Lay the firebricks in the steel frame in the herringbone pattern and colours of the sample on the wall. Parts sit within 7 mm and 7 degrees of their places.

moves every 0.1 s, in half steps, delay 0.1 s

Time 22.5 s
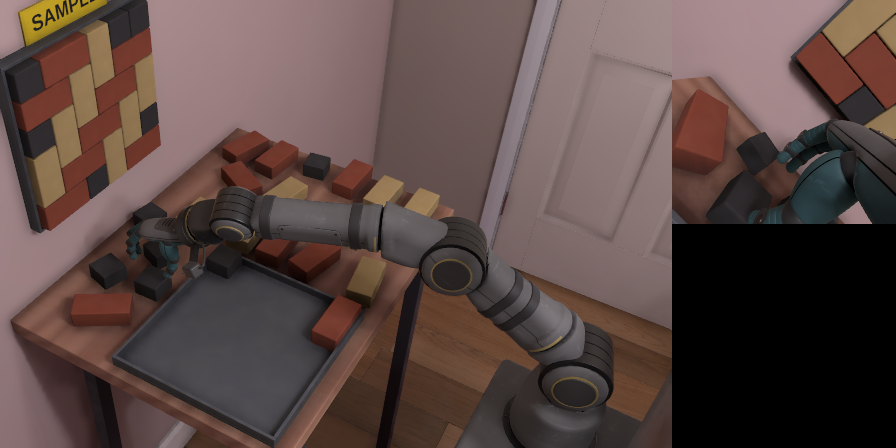C541 R441720470478597510412475541050t513508605i517570605m503570605e553681442

hold
hold
hold
R503498503
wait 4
R500512500500502500500
R500524500502504501500
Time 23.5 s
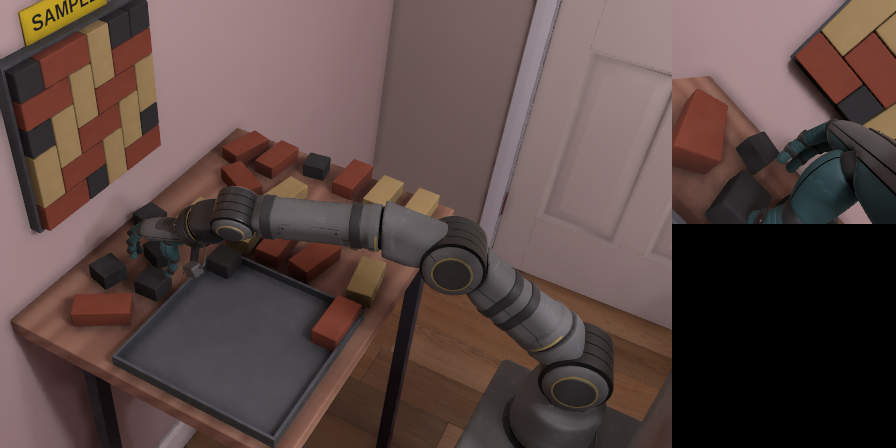C541 R442720470478597510412475541050t513508605i517570605m503570605e554681443

R500534500502506501500
R500538500
R500540500
R500538500
R501528503
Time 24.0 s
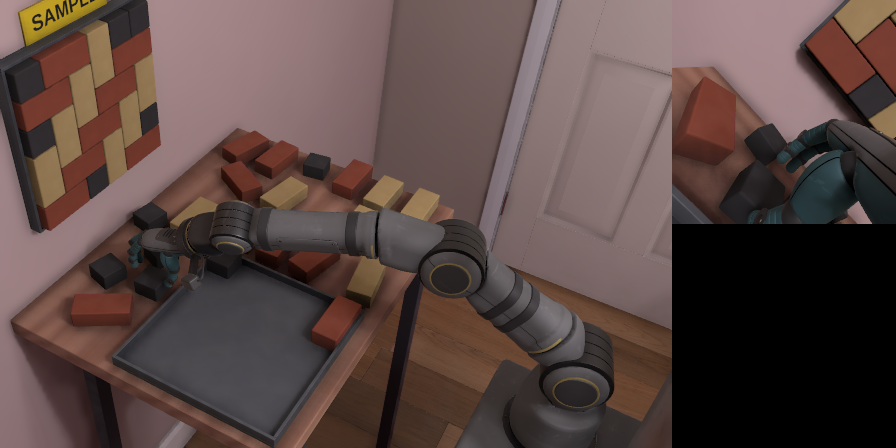C541 R441727470478597512413475543050t513508605i517570605m503570605e553681441

hold
hold
hold
hold
R500500500t500503500i501497500m500497500
R500502500t500505500i501495500m500495500
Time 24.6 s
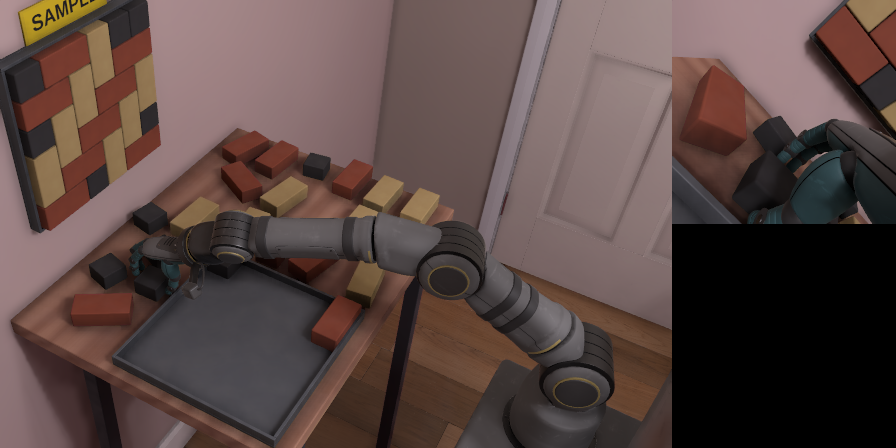C541 R441729470478597512413475543050t513508605i517570605m503570605e553682441

hold
Rt500505500i500495500m500495500
Rt500503500i500498500m500499500
Rt501513498i499492499m500496499
Rt501522495i499486497m500493498
R502496501t502525495i499484497m500491498
R502478501t502525494i500483496m501490498
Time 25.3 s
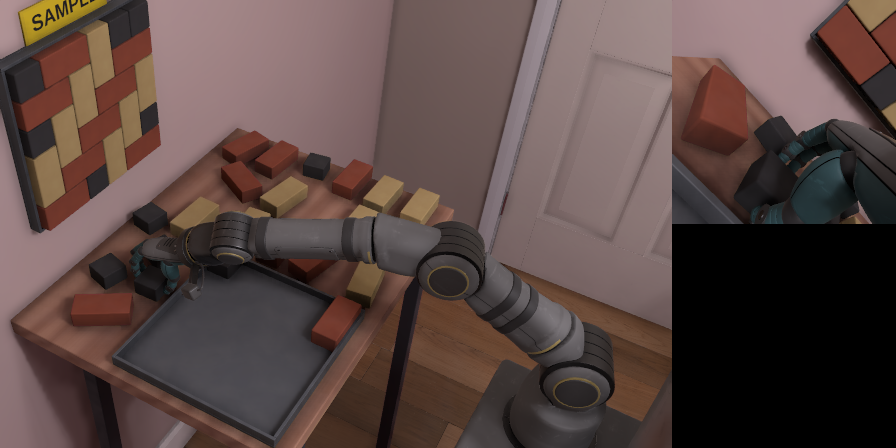C541 R441730470478597512413475543040t513513604i518565605m503566605e552682441

R501456503
R506430502
R514416504i499484497m500491498
R539416506
R566428509500502500500
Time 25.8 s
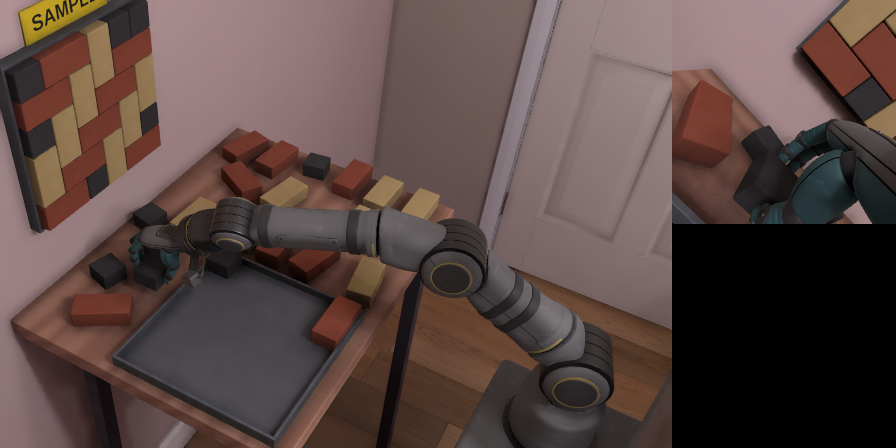C541 R442720470478597512414475543040t513513605i518564605m504565605e555679441

R596458511
R612490514500504500500
R603518514
R580534511
R550532506498502499500
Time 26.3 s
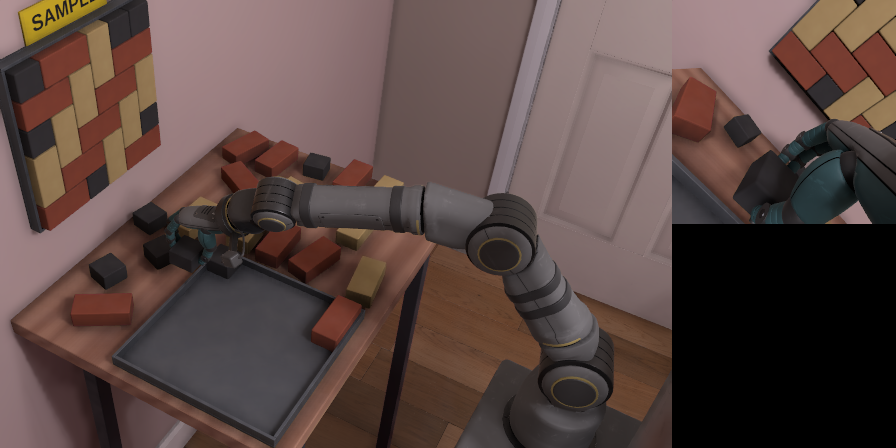C541 R460715472477597512414474545040t513513605i518564605m503565605e571665439

hold
hold
hold
hold
hold
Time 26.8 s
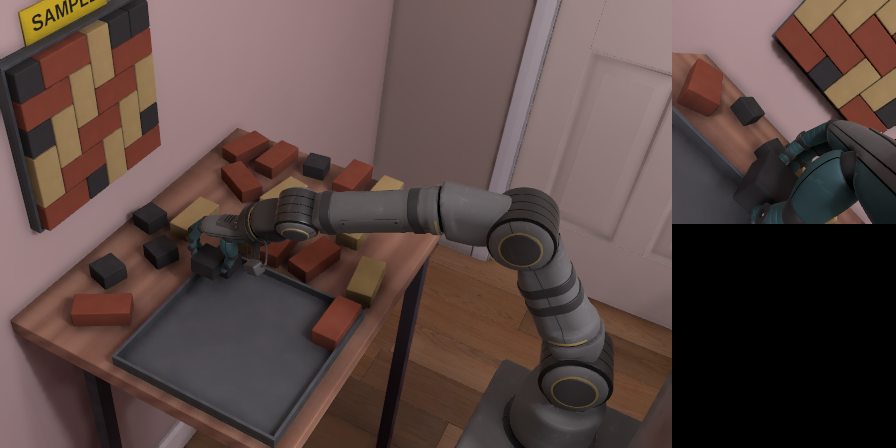C541 R464718473478597512415475545040t513513605i518564605m503565605e573663438

hold
hold
R497498501
hold
hold
R500500500
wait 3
R501508503497500501500
R503520503496500500500
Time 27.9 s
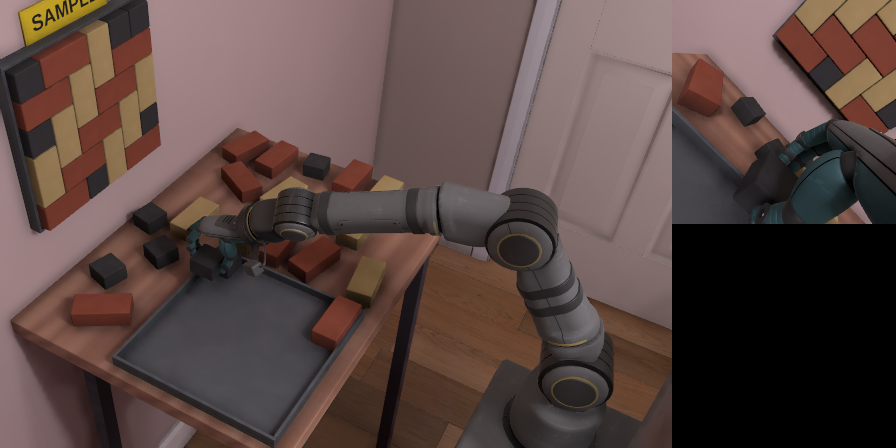C541 R464719473478597512415475545040t513513605i518564605m503565605e573664438

R503532503
R503538503
R500540504
R500538504
R499530508
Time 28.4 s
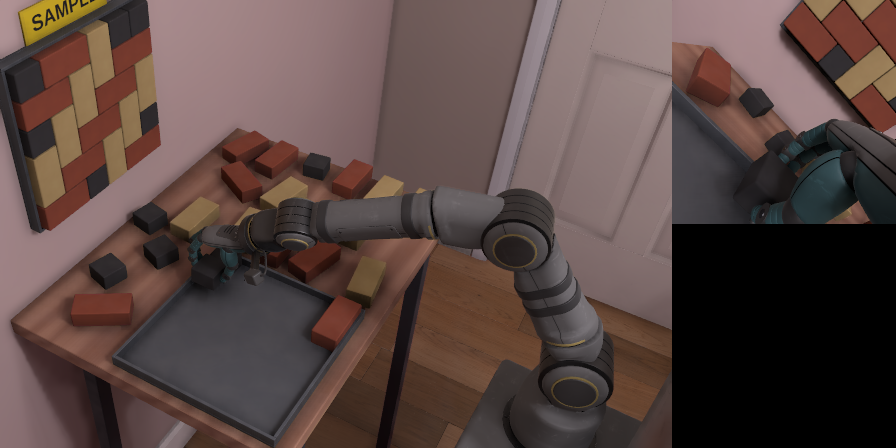C541 R464726473478597510415475546040t513513605i518564605m503565605e571665439

R498520510
hold
hold
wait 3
Rt501520496i500488498m500493499
Rt500507500i500496500m500498500
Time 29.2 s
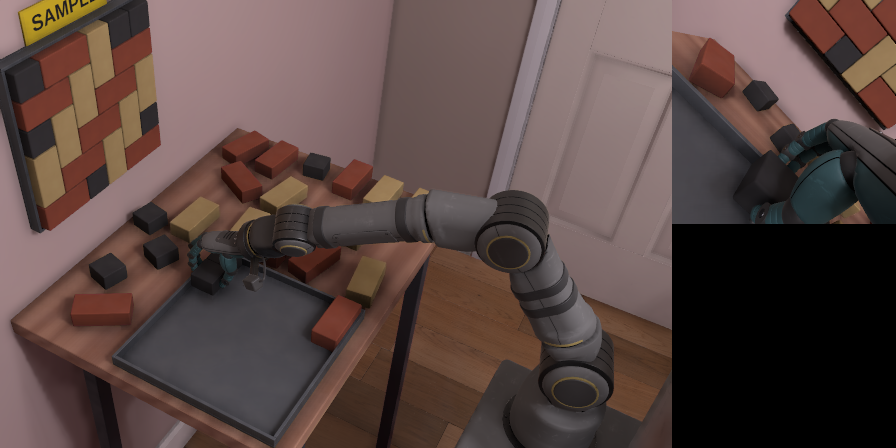C541 R464728474478597510415476546040t513513605i518565605m503565605e570665439

Rt500499500i500501500m500501500
Rt500499500i500501500m500501500
Rt500499500i500502500m500502500
Rt500498500i500502500m500502500
Rt500495500i500504500m500505500
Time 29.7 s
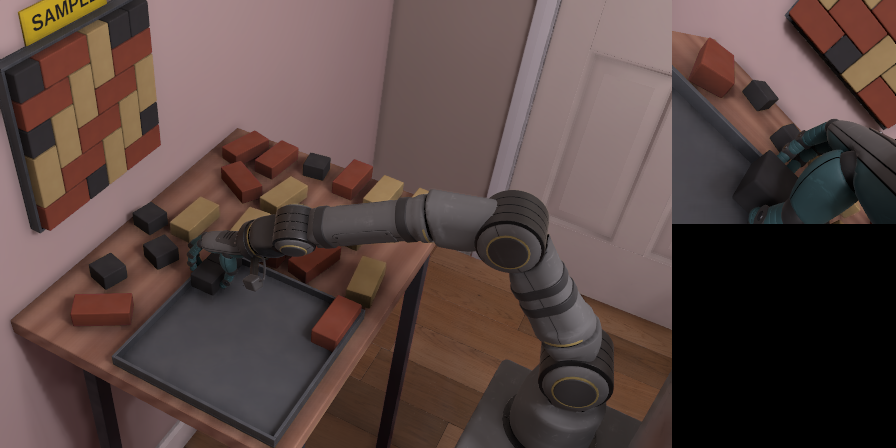C541 R464728474478597510415476546045t513510605i518568606m503568605e570665439

R502494501t500497500m500503500
R502476501m500501500
R507452503500502500500t500501500
R526432511497504497500
R550424520497508492500
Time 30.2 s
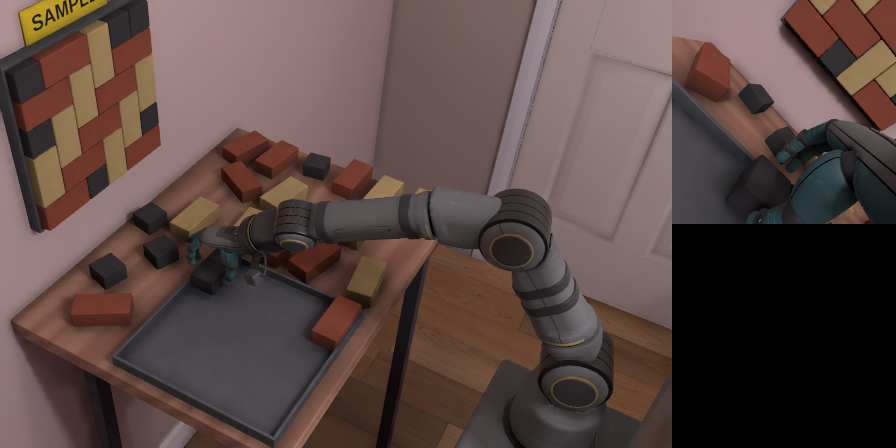C541 R465723474478597510415476547050t513508605i518571606m503570605e572664439

R584442532495514487500
R611464540492518483500
R628484547488520482500
R635494550486522481500
R637504551487522479500
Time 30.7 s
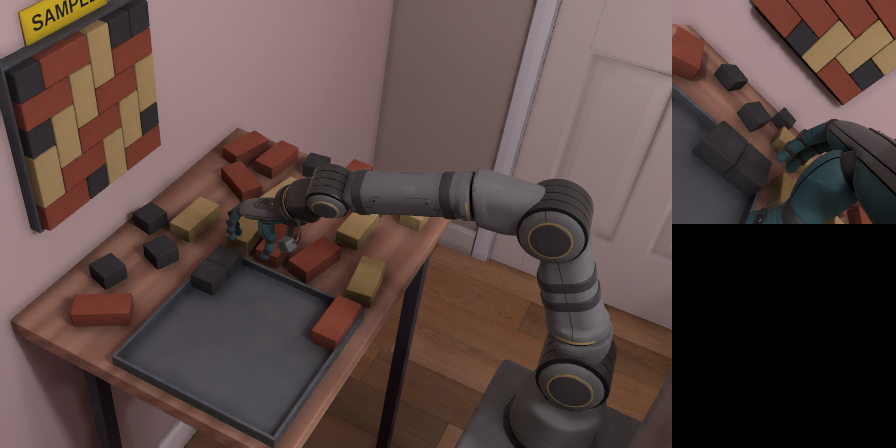C541 R483715481487599507418485556050t513508605i518571606m503570605e582659438

R632514548487522479500
R611528541490518483500
R584538532492514488500
R550534520
hold
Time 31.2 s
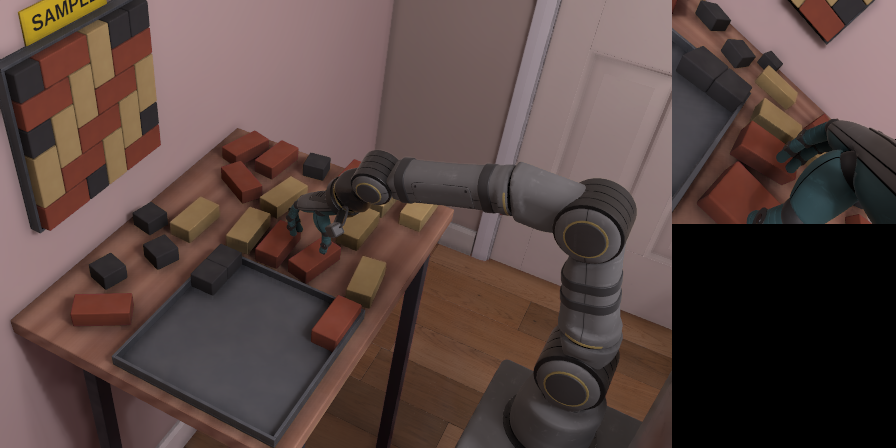C541 R506720489499600501425498566050t513508605i518571606m503570605e594656435

hold
hold
hold
hold
R500512500498500499500
R500524500
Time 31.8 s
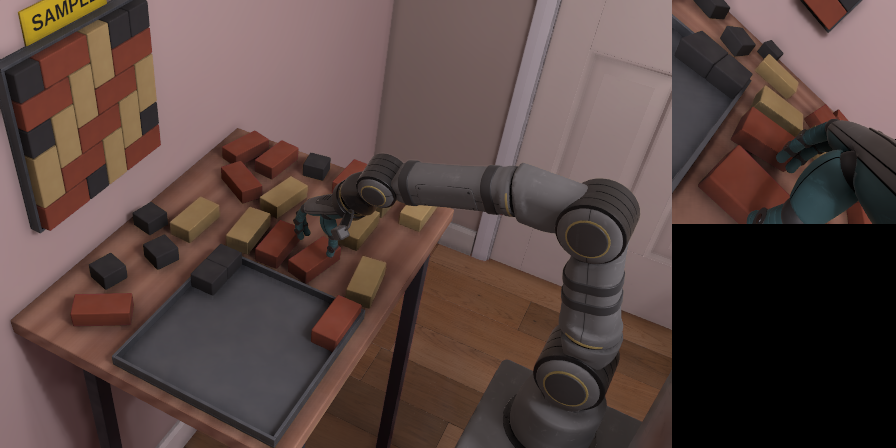C541 R507722489499600501426499567050t513508605i518571606m503570605e594656435

R499534502499498497500
R499536502
R499526502
R500516500500500500500
R500506500
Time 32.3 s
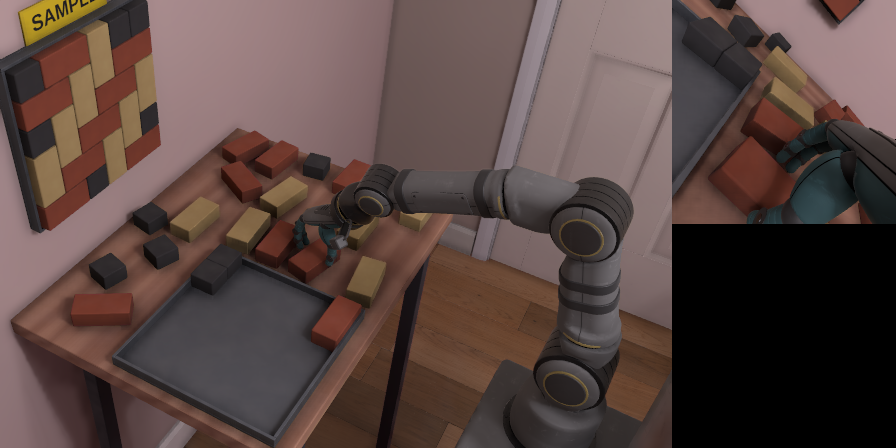C541 R507727489500600500425500566050t513508605i518571606m503570605e593656436

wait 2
R499502502t499502500i499497500m500497500
R499504502t499504500i499495500m500495500
Rm500495500
Rt500504500i500495500m500495500
Rt500504500i500495500m500500499
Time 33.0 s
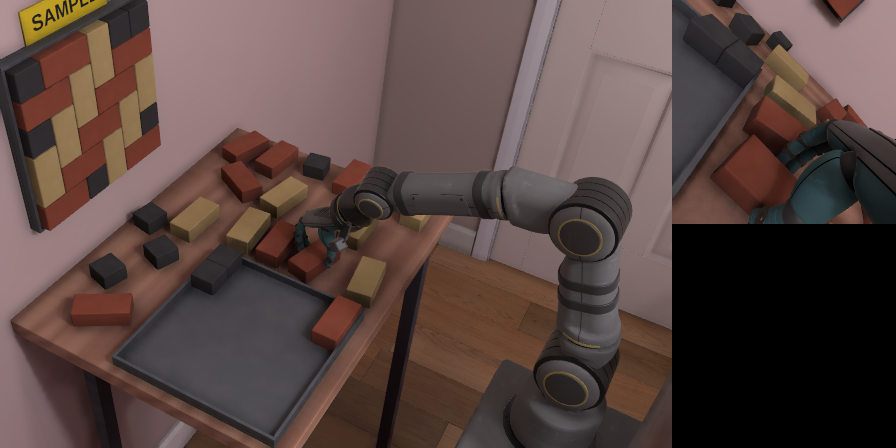C541 R507728489500600500425500566042t512511605i517566606m503566606e592656436

Rt500499500i500499500m500499500
Rt501509499i500495499m500497499
R500496500t501519497i500489498m500493499
R502476501t502526494i500485497m500491498
R500450500
R492422494500498500500t502526493i499483496m500489497
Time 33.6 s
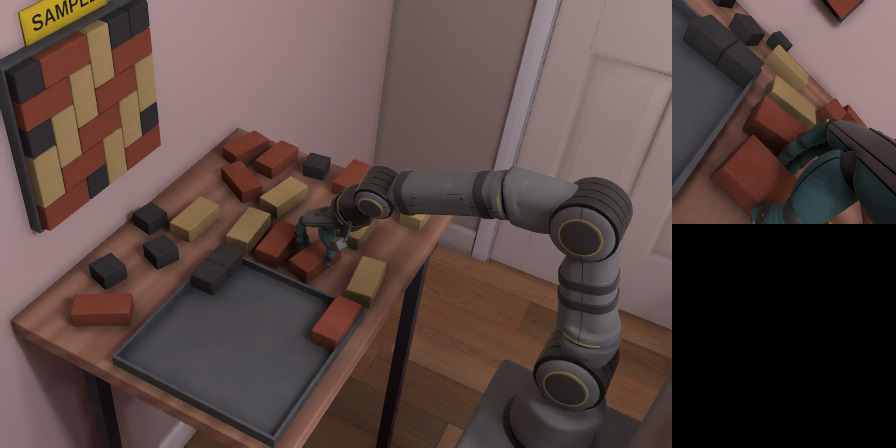C541 R507726489501600500425500566039t513514605i518564605m503565605e593656436

R479406484500494500500
R449420462500486500500
R419444441500478500500i500483496
R395474422499472502500
R386494416499470502500
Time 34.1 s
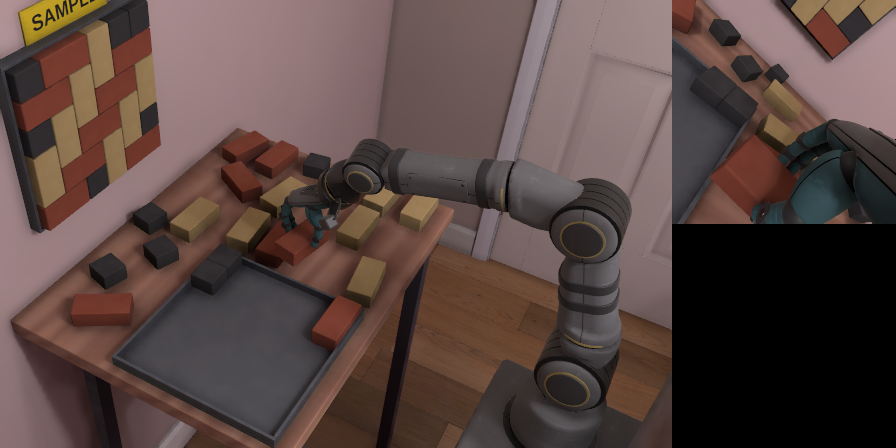C541 R497712482501600500419500559038t513514605i517564605m503565605e590657436

R398516423499472502500
R420528439500478500500
R449526462500486500500
hold
hold
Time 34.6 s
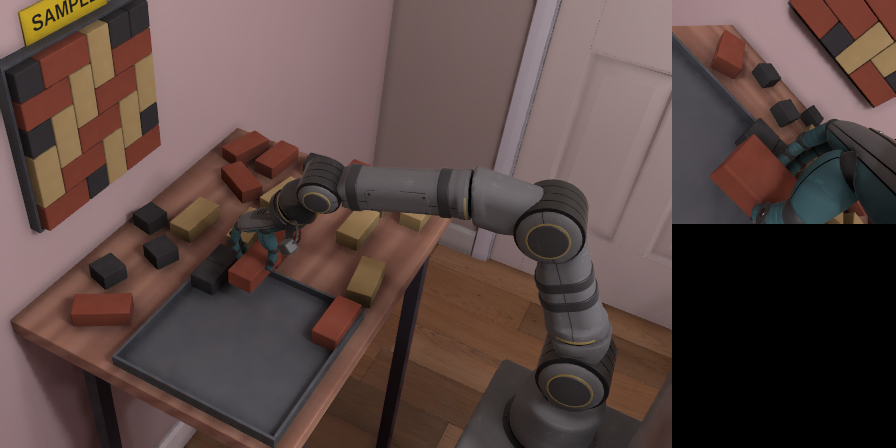C541 R482716471501600500412501547038t513514605i517564605m503565605e581659438

hold
hold
hold
R499508502496498498500
R499518502493496495500
R499530502t501525493
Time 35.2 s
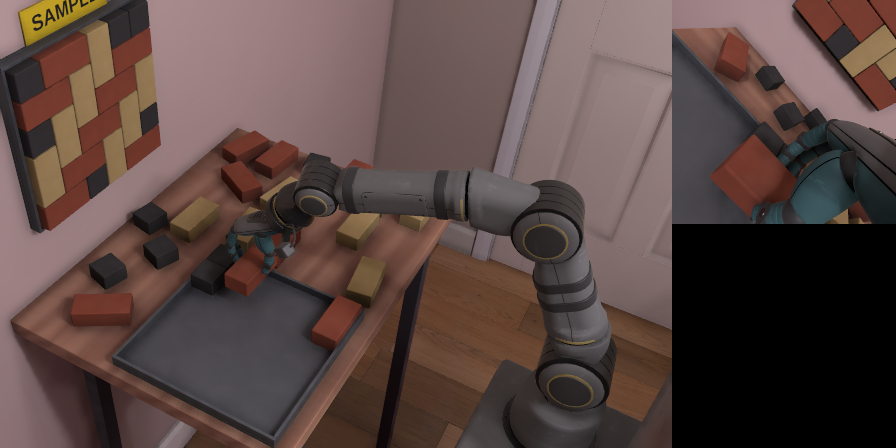C541 R481717470501600499411501546038t513514605i517564605m503565605e580660439

R499536502
R501540503
R502540505
R504532506
R504522506
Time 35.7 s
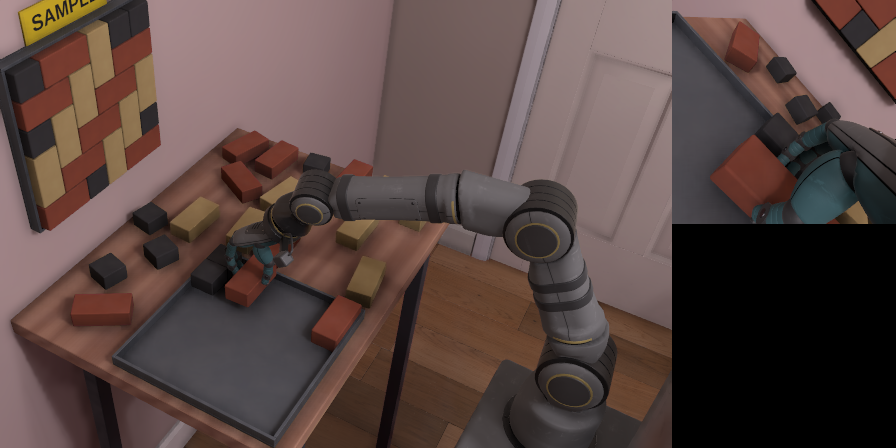C541 R481725470503600497411504545038t512513604i517564605m503564605e578661440

R504512506
hold
R501502503
hold
hold
Rt500513498i500492499m501495499
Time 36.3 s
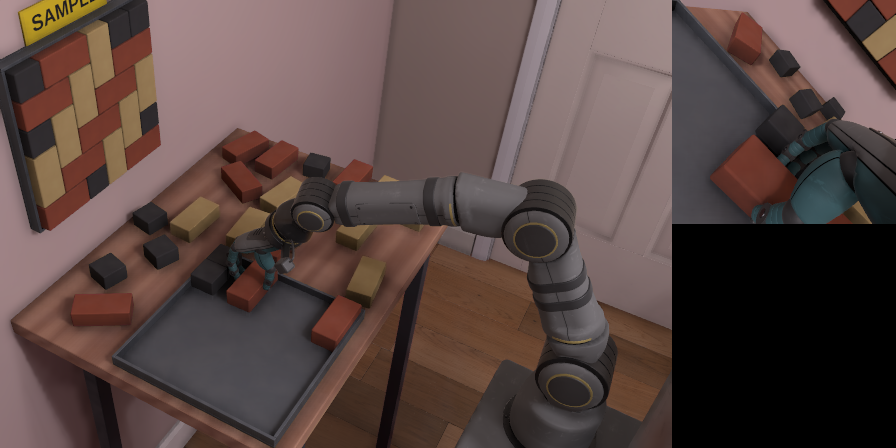C541 R482727471503600497411503545039t513513604i517564605m503564605e578661440

Rt500501500i500500501m500500501
Rt500499500i500501500m500501500
R499500502t500499500i500502500m500502500
Rt500499500i500502500m500502500
Rt500498500i500503500m500503500
Rt500496500i500505500m500504500
R502498501t500497500i500503500
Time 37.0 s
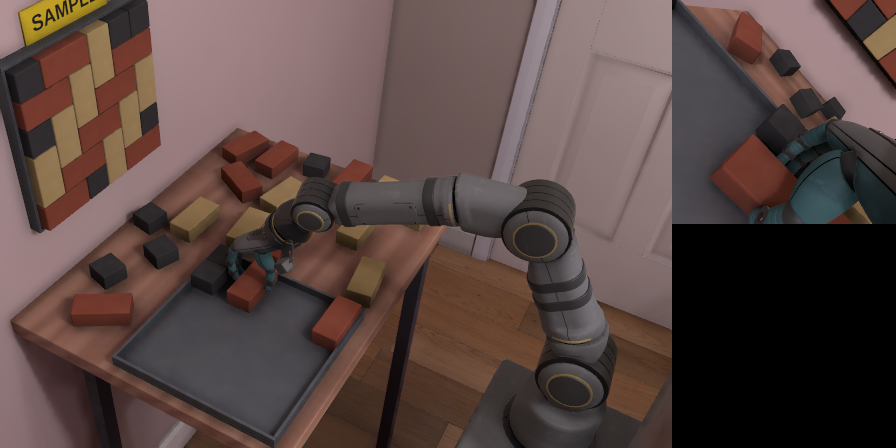C541 R481727471503600497411504545045t513509604i518567606m503567605e578661440

R503498499506500511500t500499500i500502500
R504496500512502523500
R507496499518502534500
R507496499521502537500
R508496497521502537500
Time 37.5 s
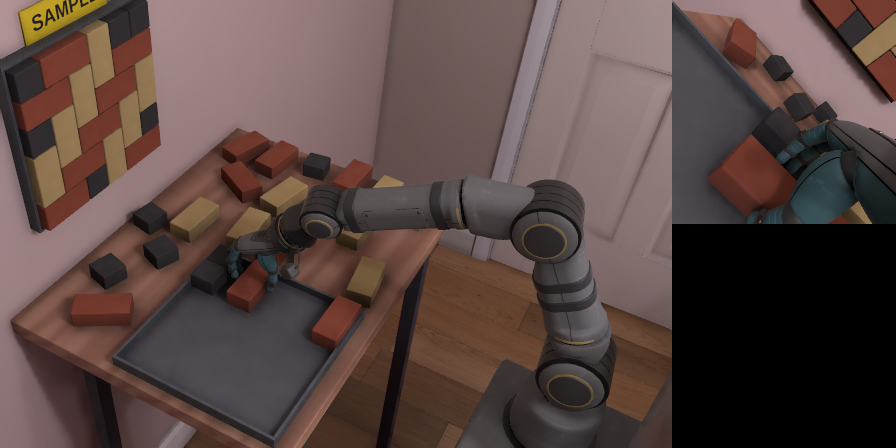C541 R482727471494600503411493546050t513508604i518570606m503570605e581660438

R505498498518502534500
R503498497515500531500
R494498499510498522500
R482500505505498513500
R473500512t500501500
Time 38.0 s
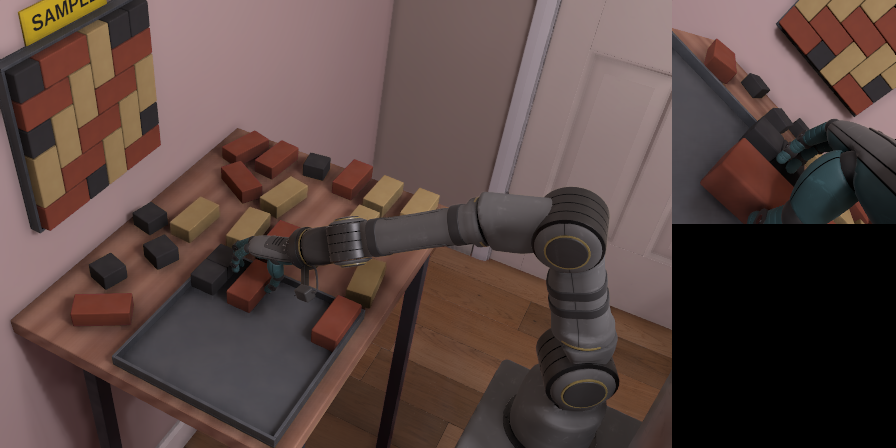C541 R481726471471594515416467544050t513507604i518570606m503570605e585658431

R468500519
R471498518
R477498514t500503500
R485498509
hold
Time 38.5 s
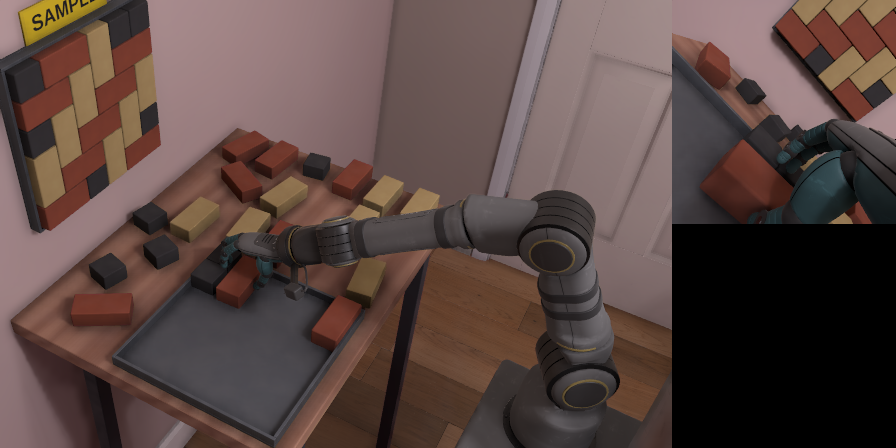C541 R476726474470594516417466544051t512507604i518570606m503570605e581659432

hold
Rt501503500
hold
hold
R504480500t500503500
R511462500t500504500
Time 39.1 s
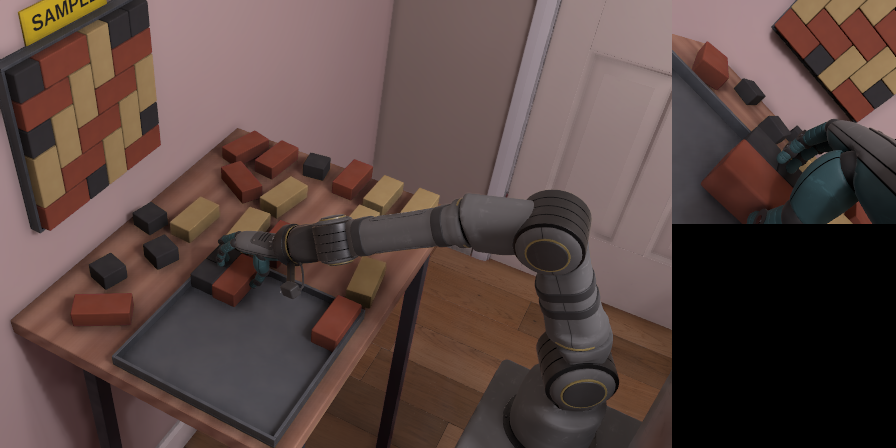C541 R476726474469594516417466544050t513508604i518570606m503570605e580659433

R530442502497498497500
R552438505495496491500
R584452508493494486500t500499500
R610472508491490481500t500498500
R625488508491488476500
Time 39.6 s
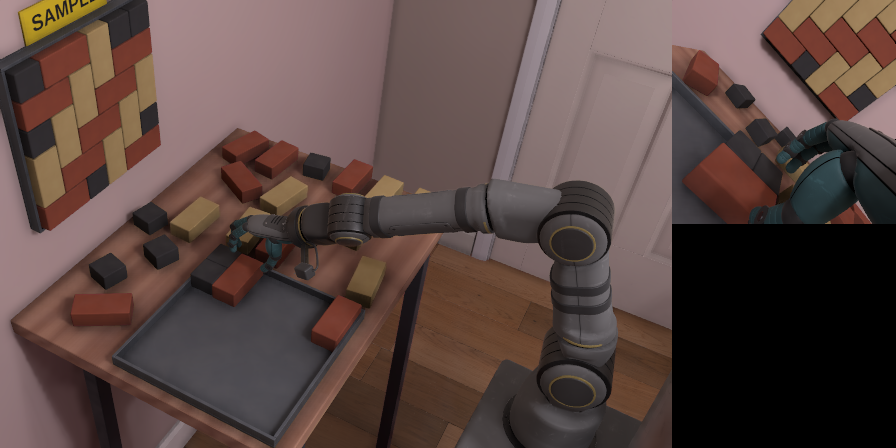C541 R485716475473595513415470543047t513511604i518570606m503570605e593656434

R632496507489486476500t500498500
R634498508489486476500
R633500510489486476500
R633506510489488476500
R629516510489488476500
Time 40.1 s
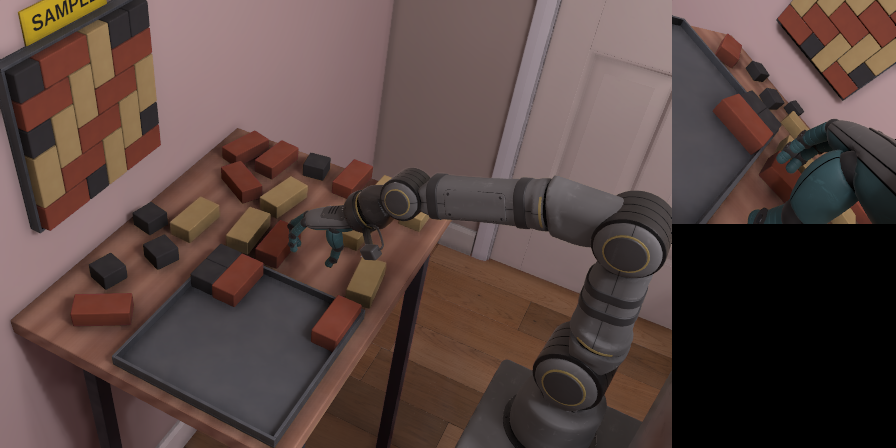C541 R511716476488599506408487537049t513509604i518570606m503570605e608655426

R607528509491490481500
R579538508494494484500
R548534505496496489500
hold
hold
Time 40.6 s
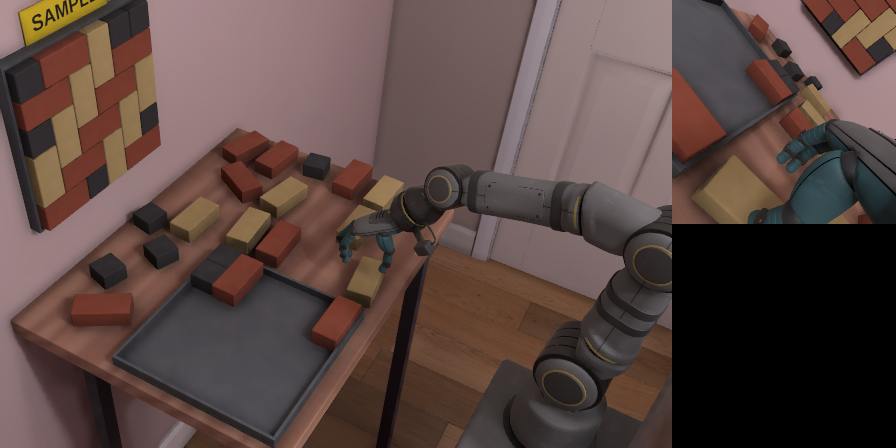C541 R528721477498600500406498533049t513508604i518570606m503570605e614656424

hold
hold
hold
R499512502
R497524503499500497500
R497534503
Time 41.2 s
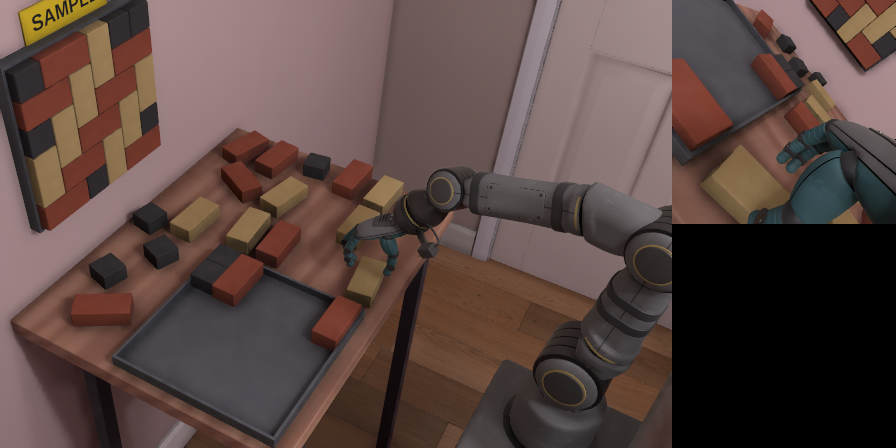C541 R529722477499600500405499532049t513508604i518570606m503570605e614655424

R497534501
R499526502
hold
hold
hold
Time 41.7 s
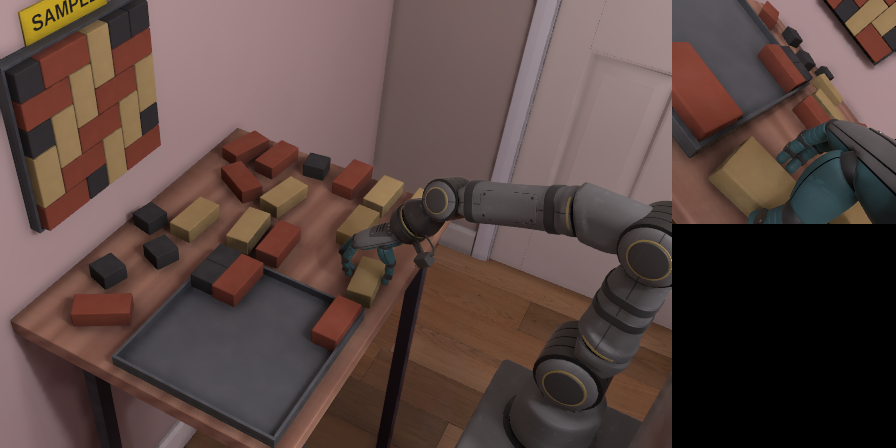C541 R529727478500600500405500532049t513508604i518570606m503570605e612655425

hold
R500502500t500503500i500498500m500497500
R500504500t500505500i500495500m500495500
Rt500505500
R499502502t500505500i500495500m500495500
Rt500499500i500499500m501500500
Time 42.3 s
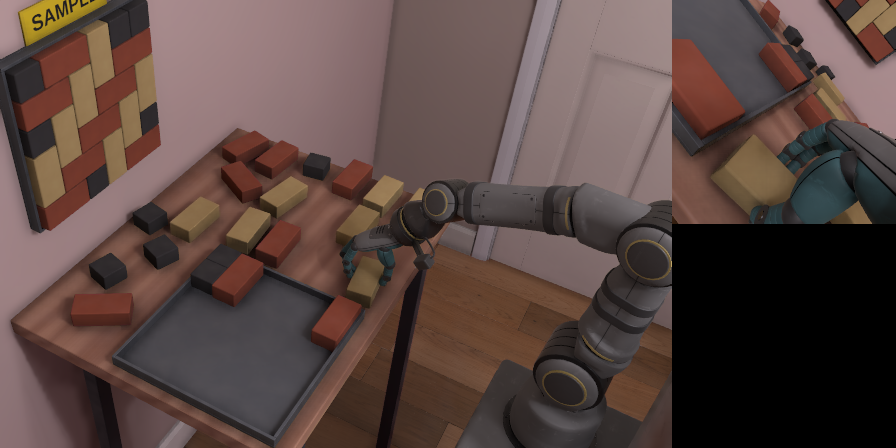C541 R529728477500600500405500532041t513513604i518566605m503566605e612655426

Rt500509499i500494499m500497499
Rt501518497i500488498m500494499
R499496502t502525494i500484497m500491498
R499476502
R499452502t502525494i499483497m500490498
R494426499500494500500
R486414498500484500500i499483496
R474424495500470500500
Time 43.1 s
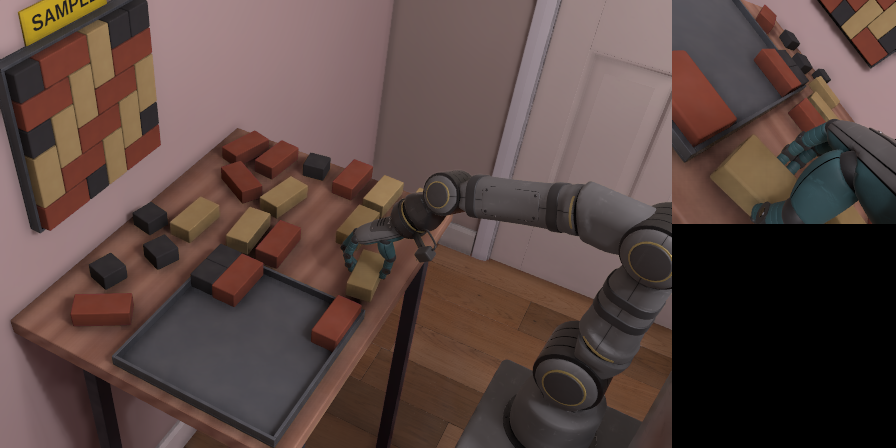C541 R528721477500600500405500531038t513514605i517565606m503565605e613655424

R466444494500460500500
R459466493500454500500
R456482492500450500500
R456492492499448502500
R454496491499448502500
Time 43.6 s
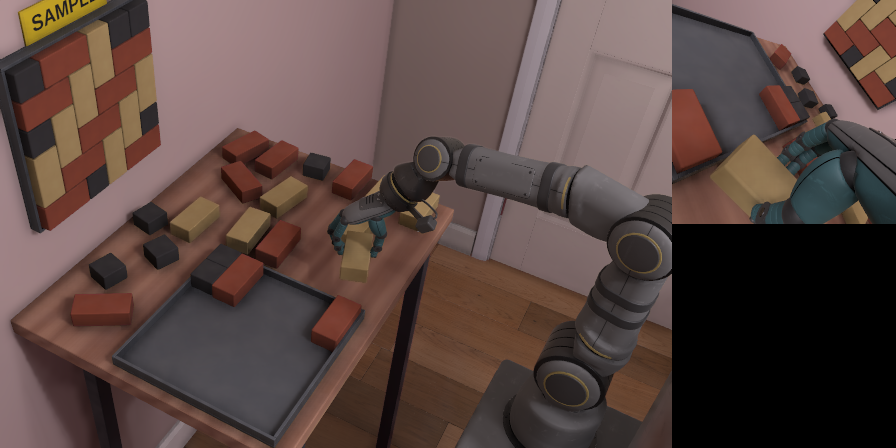C541 R521712476501600500400501504038t513514605i517564605m503565605e607655430

R453498493499448502500
R453498493500448500500
R455500494500448500500
R456500492500448500500
R456500492499448502500
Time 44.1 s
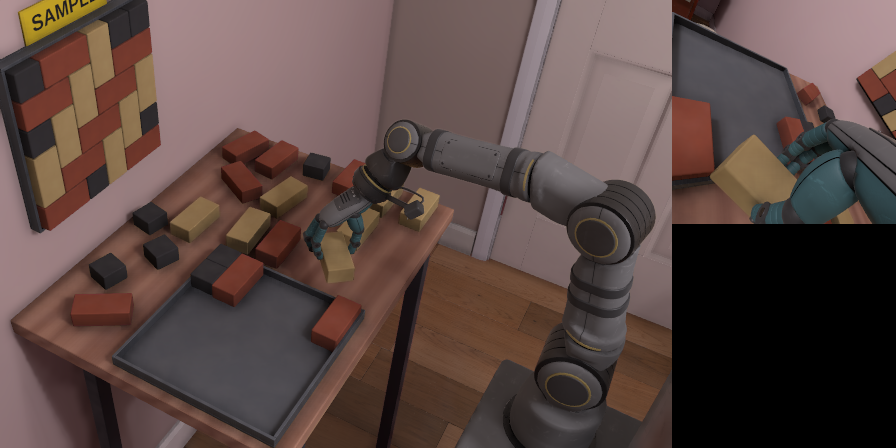C541 R513712474500600500404500472038t513514605i517564605m503565605e597655435

R456498492499448502500
R456498492499448502500
R456500492500448500500
R454502491500448500500
R456506492500450500500
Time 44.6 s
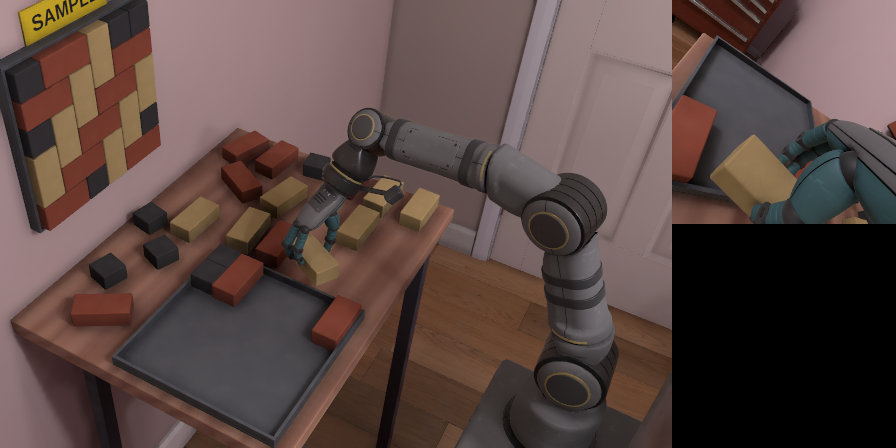C541 R504712472500600500422500438038t513514605i517564605m503565605e582660443

R456510492500450500500
R456514490500450500500
R462520492500456500500
R467522495499464502500t501525494
R481518498499476502500
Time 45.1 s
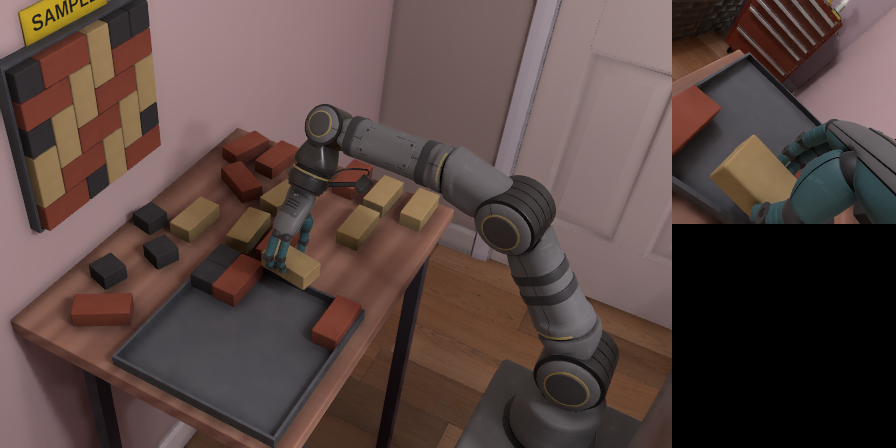C541 R495715471501600500446500416038t513514605i517564605m503565605e570669450

hold
hold
R500498500
hold
hold
R499508497502498496500
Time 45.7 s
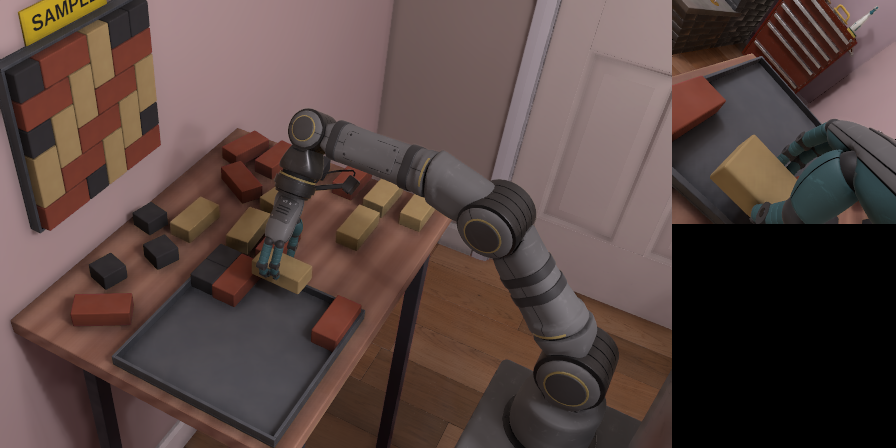C541 R493717470500600500453500412038t513514605i517564605m503565605e568671451

R498518495504496495500
R498530495504496495500
R499538497
R500540500
R500538504
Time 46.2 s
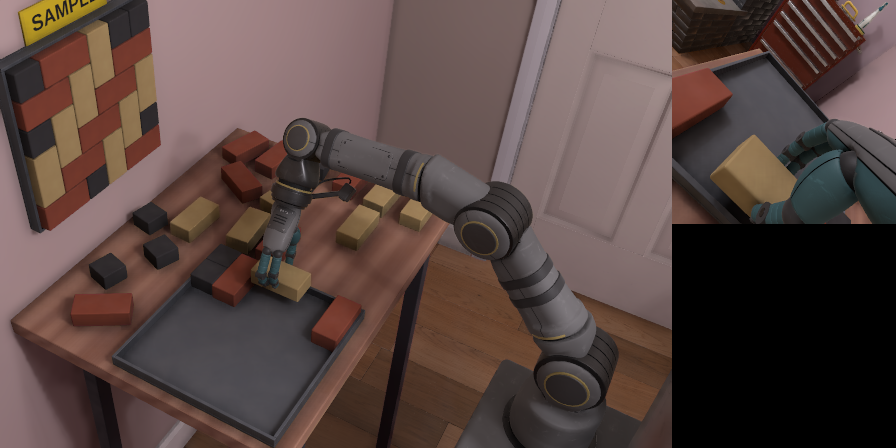C541 R493722470502600502455502411038t513514605i517564605m503565605e567671451

R499530506
R499522508
hold
R500504504
hold
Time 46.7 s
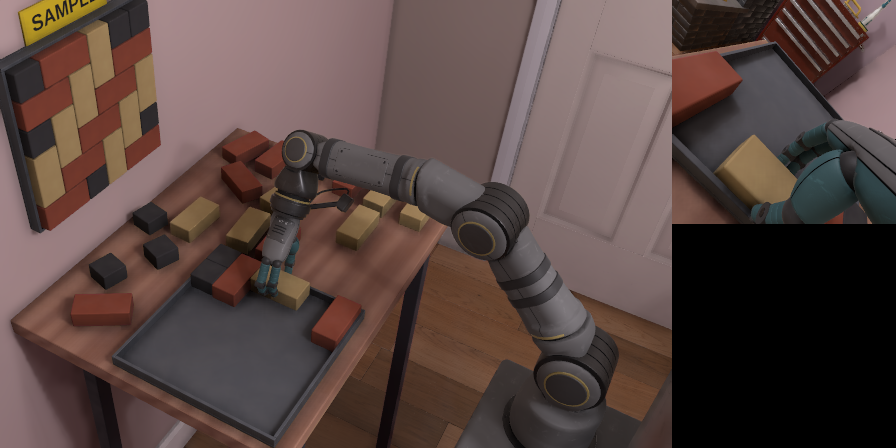C541 R493727471502600502455502411038t513513605i517564605m503565605e566672452

hold
R499500502
hold
Rt500526494i500485497
Rt500520496i500488498m501494498
Rt500507499i500496499m500498499
Rt500499500i500501500m500501500
Rt500499500i500501500
Rt500498500i500502500m500502500
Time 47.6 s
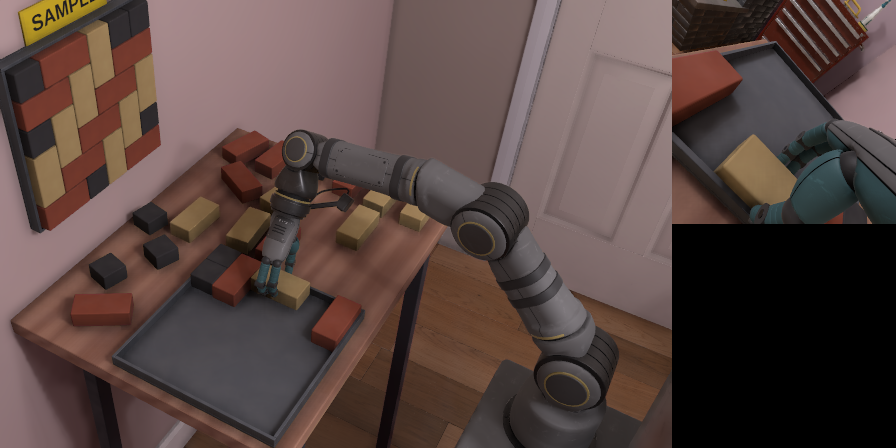C541 R493727471502600502455502411043t513511605i518566605m503566605e566672452

Rt500498500i500502500m500503500
Rt500495500i500505500m500505500
Rt499496500i500504500
R500494500t499498500i500502500m500502500
R502480501
R502460501t500501500
